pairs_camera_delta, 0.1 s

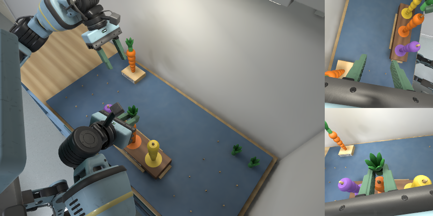R -91 29 647, 41 -27 87, 85 45 -26, 17. L -158 -161 734, 33 75 57, -66 61 -43, 52. Base. Camera 774, 3 -55 -84

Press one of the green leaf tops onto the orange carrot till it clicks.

R: position x=-4 y=+2 z=-1 rotation rx=-0.2 ry=-0.3 rz=+0.0 grip=-17 | L: position x=-1 y=-3 z=+1 rotation rx=+0.1 ry=-0.6 rz=+0.0 | base forward=+0 left=+0 turn_left=+0.0
